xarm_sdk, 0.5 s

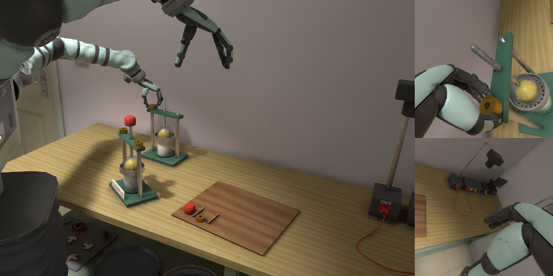R 509 -107 558, 0 0 -100, 100 0 0, 81, tips 13 -10 103, 18 89 104, 3 90 105. L 440 639 224, -1 0 -100, -100 -1 1, 24, tips 13 -21 104, 20 -57 106, 6 -58 105. Base. Camera 368 -883 723, 18 90 -39, 98 -18 4
right.set_servo_cartesian([508.8, -107.1, 558.4, 179.9, 0.2, 90.0])
right.set_gripper_position(850)
right.move_thumb(12.6, -10.3, 103.3)
right.move_index(17.8, 89.0, 104.3)
right.move_middle(3.4, 89.6, 105.3)
left.set_servo_cartesian([439.6, 638.6, 223.9, 179.4, -0.1, -89.6])
left.set_gripper_position(251)
left.move_thumb(12.7, -20.9, 104.3)
left.move_index(20.3, -57.0, 105.8)
left.move_middle(5.6, -57.6, 105.0)
base.move(0.0, 0.0, 0.0)

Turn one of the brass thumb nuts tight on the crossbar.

right.set_servo_cartesian([508.5, -107.8, 558.4, 179.8, 0.1, 90.0])
left.set_servo_cartesian([439.3, 637.8, 224.4, 179.8, 0.1, -39.6])
left.set_gripper_position(318)
left.move_thumb(12.7, -18.4, 104.3)
left.move_index(19.4, -61.4, 105.8)
left.move_middle(5.6, -60.2, 105.0)
